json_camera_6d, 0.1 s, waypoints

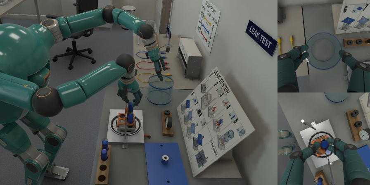R -36 38 1031, 5 62 78, 95 22 -24, 16, tips 0 -17 145, 12 16 147, -12 17 147. L 119 -101 1203, 36 79 49, -14 56 -81, 81, tips 0 50 146, 12 -48 146, -12 -49 146. Base. Camera 775, 6 -81 -58
{"right": {"position": [-0.036, 0.038, 1.031], "rotation": [0.316, -0.754, 0.575, 0.947, 0.216, -0.237], "gripper": 0.016, "thumb": [0.000, -0.017, 0.145], "index": [0.012, 0.016, 0.147], "middle": [-0.012, 0.017, 0.147]}, "left": {"position": [0.119, -0.101, 1.203], "rotation": [0.923, -0.225, -0.312, -0.138, 0.564, -0.814], "gripper": 0.081, "thumb": [0.000, 0.050, 0.146], "index": [0.012, -0.048, 0.146], "middle": [-0.012, -0.049, 0.146]}, "base": [0.000, 0.000, 0.000]}

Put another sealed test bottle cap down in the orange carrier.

{"right": {"position": [-0.035, 0.044, 1.035], "rotation": [0.315, -0.771, 0.553, 0.947, 0.215, -0.238], "gripper": 0.001, "thumb": [0.000, -0.009, 0.143], "index": [0.012, 0.010, 0.145], "middle": [-0.012, 0.010, 0.145]}, "left": {"position": [0.119, -0.101, 1.204], "rotation": [0.923, -0.225, -0.312, -0.138, 0.564, -0.814], "gripper": 0.082, "thumb": [0.000, 0.050, 0.146], "index": [0.012, -0.049, 0.146], "middle": [-0.012, -0.049, 0.146]}, "base": [0.001, 0.000, 0.000]}
